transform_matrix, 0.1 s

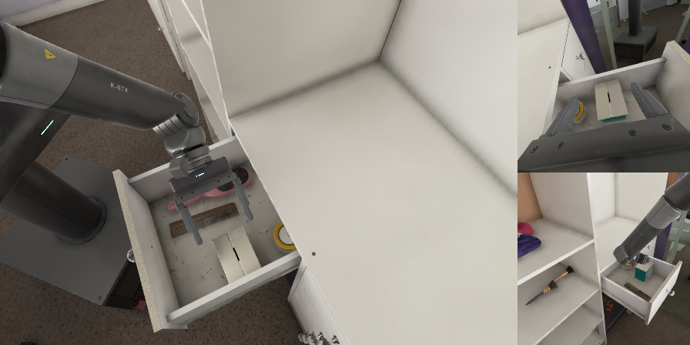R 668 30 803, 61 -60 -53, -70 -71 -1, 94. Camera 815 -102 1336, -20 43 -88, 94 34 -5
matrix: 0.371 -0.704 0.606 0.668 -0.374 -0.710 -0.596 0.030 0.850 -0.006 -0.526 0.803; gripper: 0.094

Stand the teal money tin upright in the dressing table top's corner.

matrix: 0.372 -0.704 0.606 0.675 -0.374 -0.711 -0.596 0.021 0.850 -0.005 -0.527 0.786
